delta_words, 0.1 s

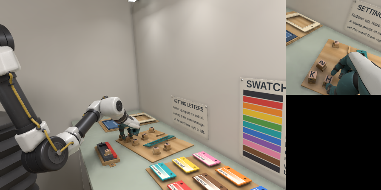R -99 369 975, -21 92 32, 84 0 55, 11, tips 15 29 123, 15 65 124, 6 43 73, -10 40 64, -22 39 58. Base. Camera 409, -1 18 98, 100 7 0

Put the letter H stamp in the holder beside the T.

R left 2 down 9 away 4 tipaway 0 open 4t500497501i500503501m500500502r500500501l500500501 B500500500
